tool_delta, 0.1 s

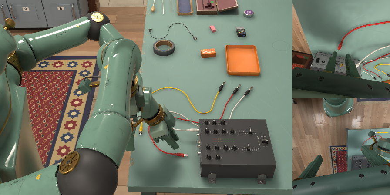R -79 688 640, 0 100 0, -13 0 99, 110. L 47 953 818, 47 88 -4, 6 1 100, 24. Base. Camera 1016, -3 68 73, 100 5 0

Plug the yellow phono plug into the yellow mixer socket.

R500500500 L511516469510500518505 B500500500
